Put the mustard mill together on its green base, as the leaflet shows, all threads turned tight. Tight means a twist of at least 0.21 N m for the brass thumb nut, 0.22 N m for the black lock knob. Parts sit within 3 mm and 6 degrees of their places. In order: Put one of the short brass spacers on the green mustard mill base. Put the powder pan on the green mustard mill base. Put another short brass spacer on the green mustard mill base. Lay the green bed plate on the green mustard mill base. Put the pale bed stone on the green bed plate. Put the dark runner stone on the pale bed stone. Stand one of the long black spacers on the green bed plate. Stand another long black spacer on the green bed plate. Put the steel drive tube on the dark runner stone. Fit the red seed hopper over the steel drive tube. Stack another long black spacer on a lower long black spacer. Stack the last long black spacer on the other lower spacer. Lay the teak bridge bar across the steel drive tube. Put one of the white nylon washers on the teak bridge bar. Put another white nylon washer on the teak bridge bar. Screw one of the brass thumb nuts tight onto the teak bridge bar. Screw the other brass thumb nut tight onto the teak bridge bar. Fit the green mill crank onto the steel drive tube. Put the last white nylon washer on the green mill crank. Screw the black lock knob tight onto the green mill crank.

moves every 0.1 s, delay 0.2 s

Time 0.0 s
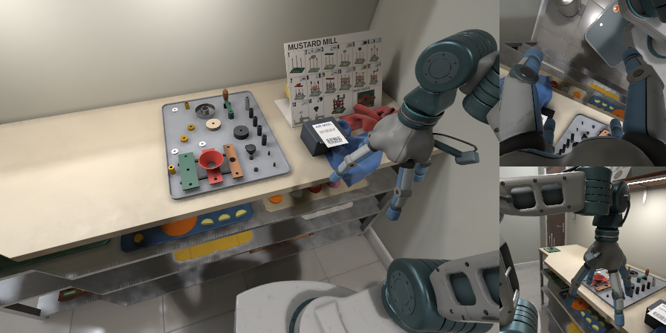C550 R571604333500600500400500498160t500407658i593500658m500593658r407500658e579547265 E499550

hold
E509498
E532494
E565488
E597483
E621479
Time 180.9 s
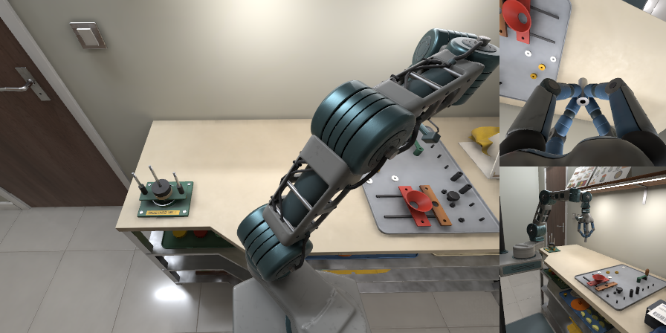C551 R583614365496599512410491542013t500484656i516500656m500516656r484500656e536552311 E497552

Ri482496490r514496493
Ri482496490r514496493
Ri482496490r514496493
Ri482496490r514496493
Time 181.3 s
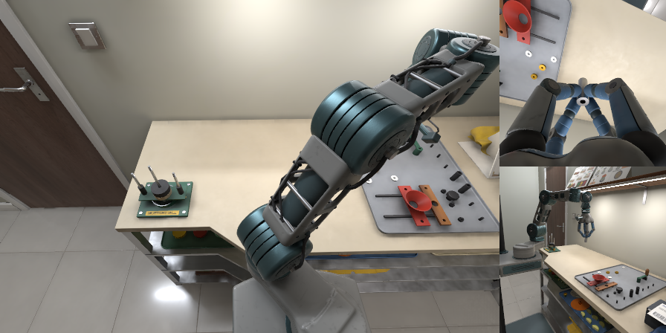C551 R583614365496599512410491542013t500484656i516500656m500516656r484500656e536552311 E497552

Ri482496490r514496493
R499499500i482496490r514496493 B500500500
R494494500i482496490r514496493
R486489499i482496490r514496493
R472490499i482496490r514496493
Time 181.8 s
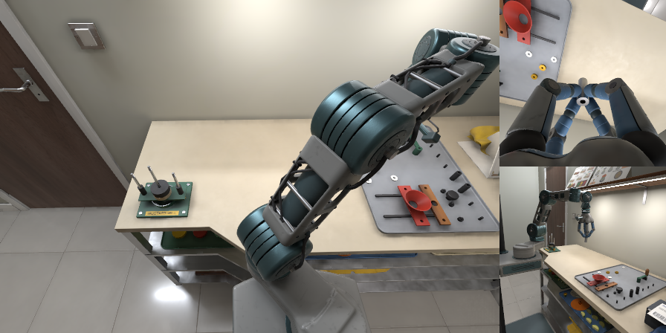C551 R582614365496599512410491542013t500484656i516500656m500516656r484500656e536552311 E497552

R459495498i482496490r514496493
R450498498i482496490r514496493
R446500498i482496490r514495493
R445500498i482496490r514495493
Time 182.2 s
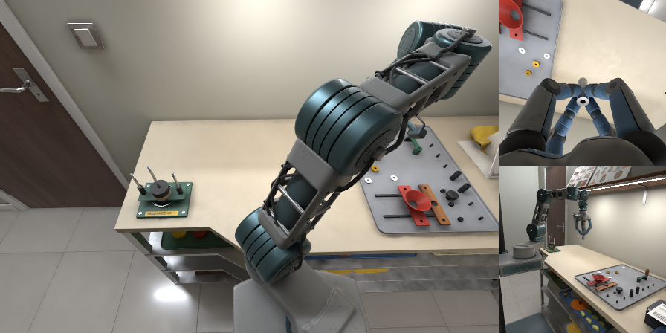C551 R571611365496599512410491542013t500484656i516500656m500516656r484500656e528550307 E497552

R445499497i482496490r514495493
R445499497t500511494i482496490r514495493
R445500498i482496490r514495493
R445500498i482496490r514495493
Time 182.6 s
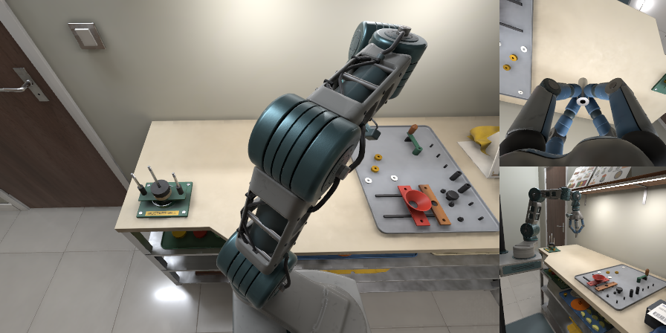C551 R548611364496599512410491542013t500484656i516500656m500516656r484500656e514548297 E497552

R445500498500501500500i482496490r514495493
R445499498i482496490r514495493
R445499498i482496490r514495493
R445500498i482495490r514495493
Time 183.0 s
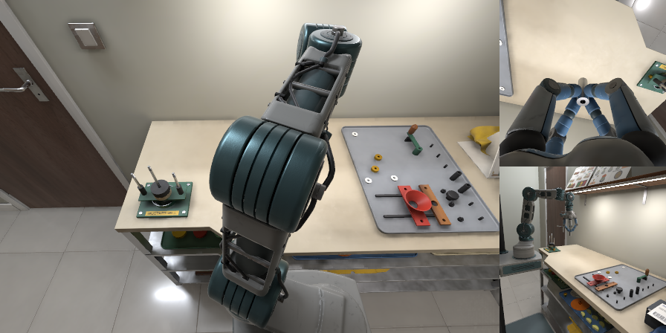C551 R524611362496599512410491543013t500484656i516500656m500516656r484500656e504547287 E497552

R445500498i482495490r514495493
R445499498i482495490r514495493
R445499498i482495490r514495493
R445500498i482495490r514495493
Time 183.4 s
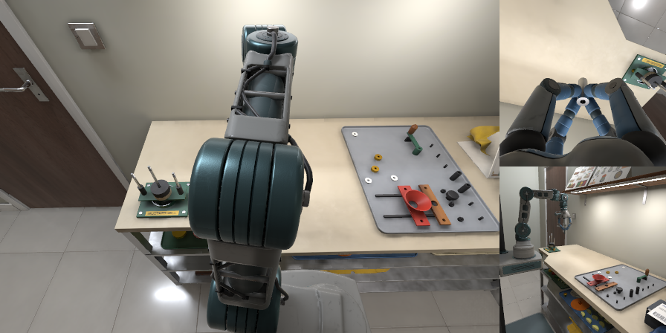C551 R500611362496599512410491543013t500484656i516500656m500516656r484500656e499547282 E497552

R445500498i482495490r514495493e486506504
R445500498i482495490r514495493
R446500497i482495490r514495493
R446500499i482495490r514495493
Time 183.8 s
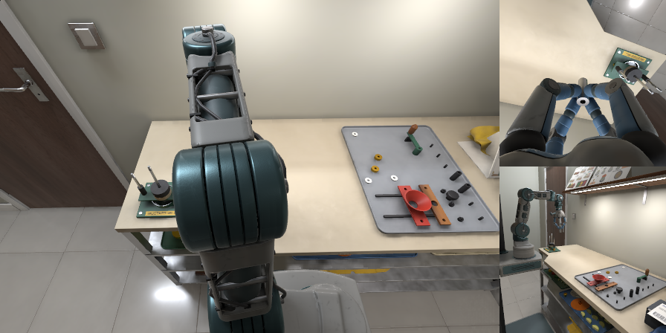C551 R476611361496599512410491543013t500484656i516500656m500516656r484500656e494548282 E497552

R445500499i482495490r514495493
R445499497i482495490r514495493
R446499498500501501500i482495490r514495493
R449500499i482495490r514495493
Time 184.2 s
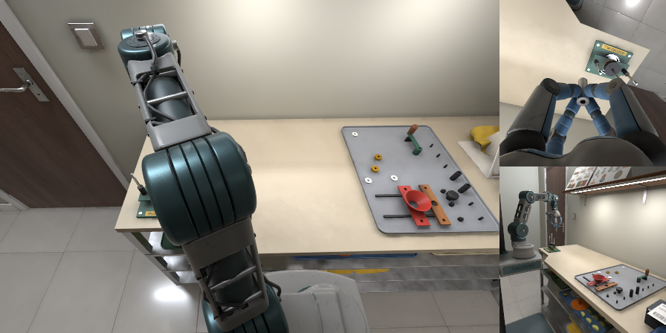C551 R452611360496599512410492543013t500484656i516500656m500516656r484500656e486551287 E497552

R454501499i482495490r514495493
R466504498i482495490r514495493e477511512
R479506499i482495490m500485492r514495493e484510505
R489504499i482495490r514495493e492506501
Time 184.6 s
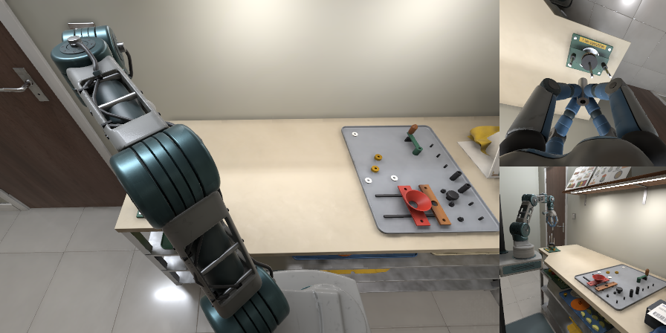C551 R430611359496599512411491544013t500484656i516500656m500516656r484500656e475556294 E497552

R497501500i482495490r514495493e497502500
Ri482495490r514495493
Ri482495490r514495493
Ri482495490r514495493
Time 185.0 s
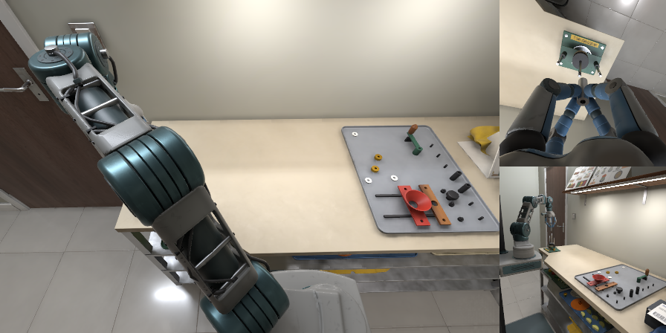C551 R424614358496599512411491544013t500484656i516500656m500516656r484500656e470559296 E497552

Ri482495490r514495493
R501502501i482495490r514495493
R502507501i482495490r514495493
R504511501i482495490r514495493
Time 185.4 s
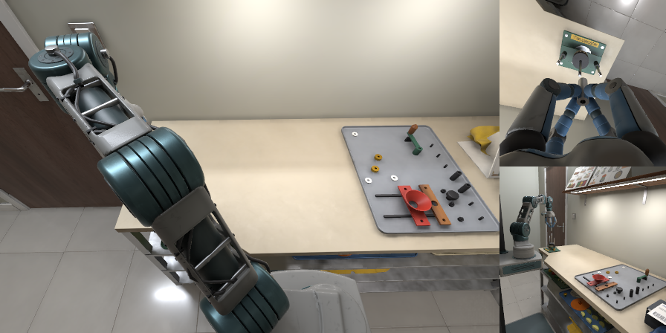C551 R425614358496599512411491544013t500484656i516500656m500516656r484500656e470559296 E497552

R505513501i482495490r514495493
R504510501i482495490r514495493
Ri482495490r514495493
Ri482495490r514495493
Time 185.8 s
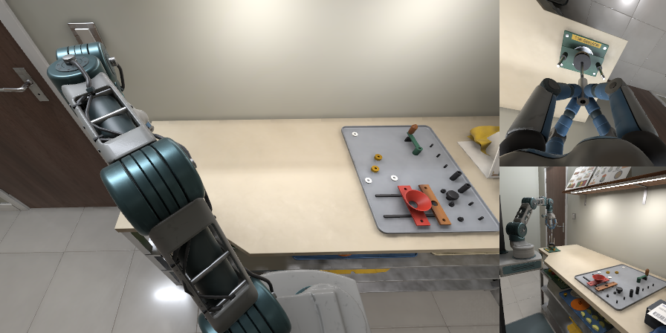C551 R426618359496599512411491544013t500484656i516500656m500516656r484500656e470561294 E497552

R500500500i482495489r514495492
Ri482495489r514495492
Ri482495490r514495493
R501500499502499500500i482495490r514495493
R501502499504499501500i482495490r514495493
R501503498504500501500i482495490r514495493
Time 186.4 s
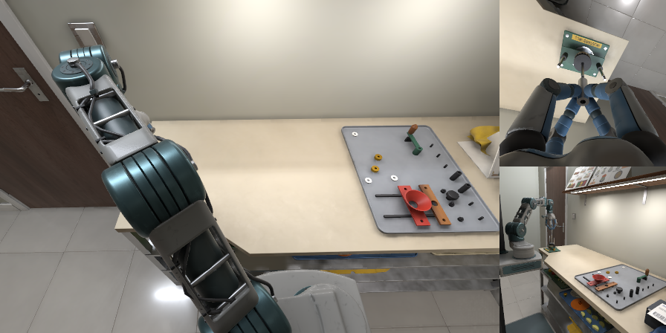C551 R426619359496599512411491544013t500484656i516500656m500516656r484500656e471562293 E497552

R500504499i482495490r514495493
R500506500i482495490r514495493
R500507501i482495490r514495493
R500505500i482495490r514495493
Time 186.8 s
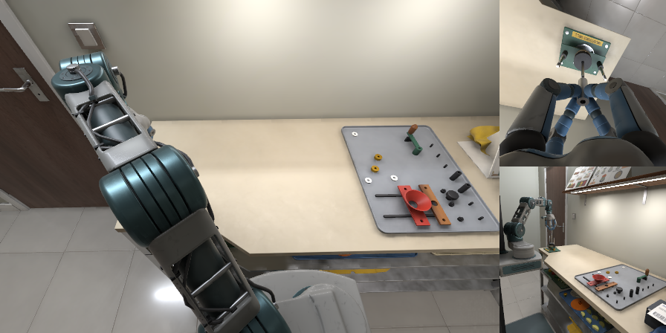C551 R426621359495598516410488543013t500484656i516500656m500516656r484500656e472561290 E497552

Ri482495490r514495493
Ri482495490r514495493
R501500500i482495490r514495493
Ri482495490r514495493
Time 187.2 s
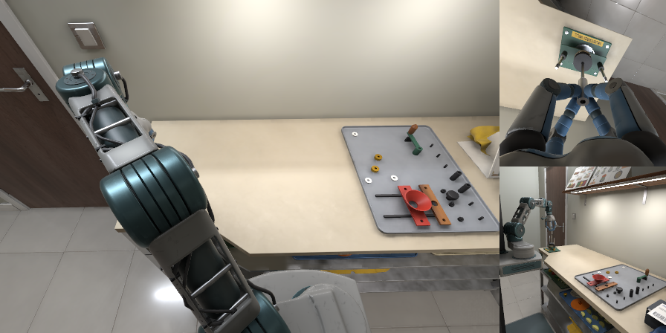C551 R426623359495599516410488543013t500484656i516500656m500516656r484500656e472561290 E497552

Ri482495490r514495493
R500504500i482495490r514495493
R500512500i482495490r514495493
R500520500i482495489r514495492
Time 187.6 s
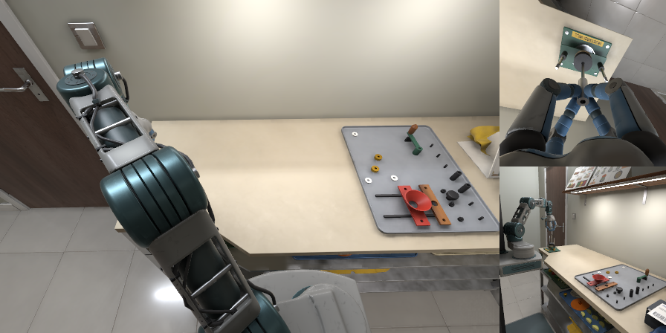C551 R426623359495598516410488543013t500484656i516500656m500516656r484500656e472561290 E497552

R501526500i482495489r514495492
R500529500i482495490r514495493
R500530500i482495490r514495493
R501528500i482495490r514495493e500500503
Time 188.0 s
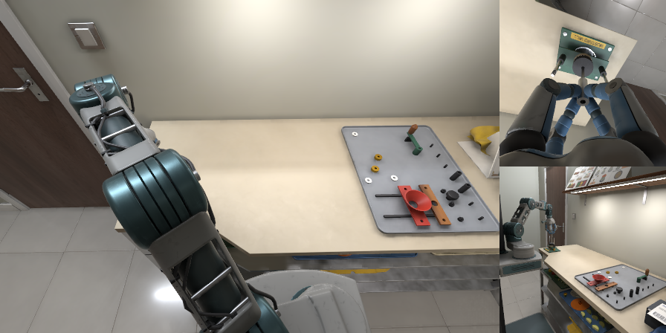C551 R426633359495599516410488543013t500484656i516500656m500516656r484500656e472562290 E497552

R501525499i482495490m500486492r514495493e500498504
R500520500i482495489r514495492
R500514500i482495490r514495493
R500508500t500505497i491497495m500492496r507497496
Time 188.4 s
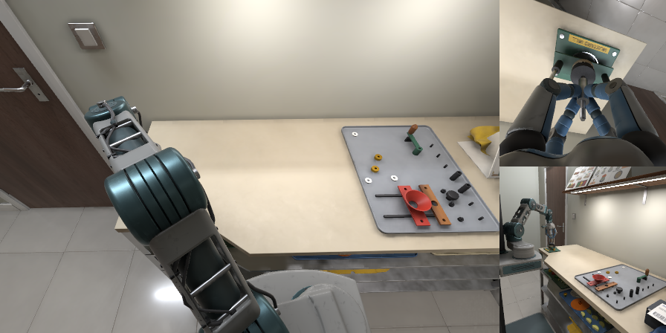C551 R426645359495599516411488543013t500484656i516500656m500516656r484500656e471563291 E497552

Rt500499500i500500501m500500501r500500501
Rt500498500i502500500m500502500r498500500
Rt500497500i504500500m500504500r496500500
hold
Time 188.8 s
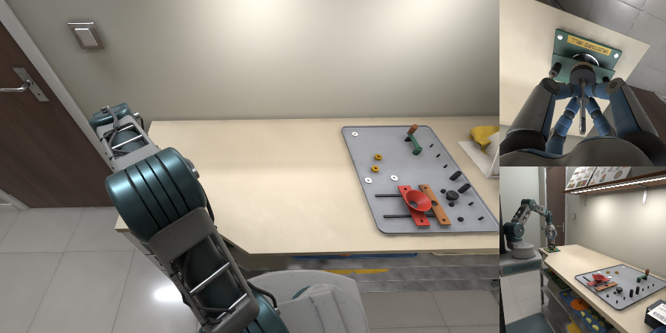C551 R426648359495599516410488543016t500483656i518500657m500518657r483500657e471564292 E497552

Rt500498500
Rt500497500m500502500r498500500
Rt500497501i502500501m500502501r498500501
Rm500502501r498500501
Ri502500501r498500501
Rt500499500
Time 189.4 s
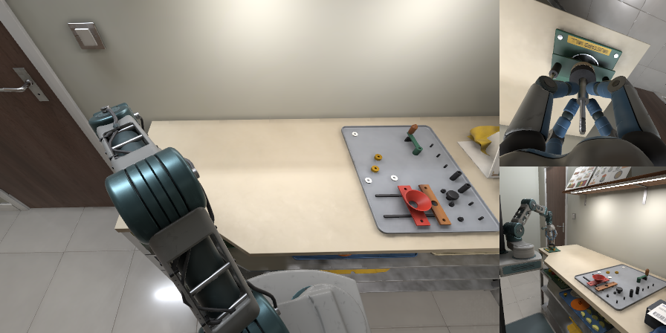C551 R426648359495599516410488543026t500477657i522500657m500522657r478500657e471564292 E497552

Rm500501500
hold
R501494500
R501483500
R500472500
R500464500
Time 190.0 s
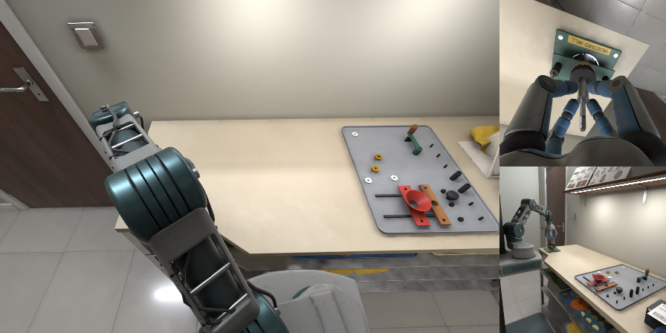C551 R426646359495599516410488543028t500476657i523500657m500523657r477500657e471564292 E497552

R503465500t500488500i513500500m500512500r487500500
R507474500t500476500i525500500m500524500r475500500
R517486499499502500500t500471500i531500500m500531500r469500500
R530494499499505500500t500479500
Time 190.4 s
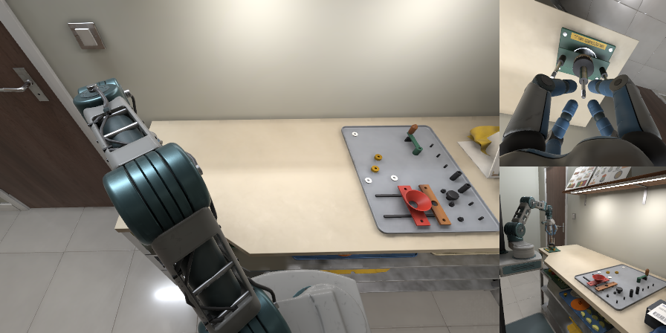C551 R427632359494598517410488543041t500469657i529500658m500529658r471500657e473560291 E497552

R542498499499508501500
R550499499499510501500e522492487
R554500499498511501500
R555500498498512501500
